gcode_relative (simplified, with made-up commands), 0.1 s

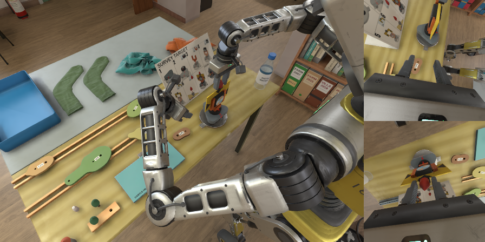R 441 -1 216, 0 0 -100, -2 100 0, 35. L 441 181 185, 5 -61 -79, -100 -9 0, 48. Base. Camera 70 479 774, 46 -36 -81, -61 -79 0

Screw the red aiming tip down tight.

T1 G91 G1 X0.4 Y-0.1 Z-0.3 A0.2 B0.1 C11.8 S35.4
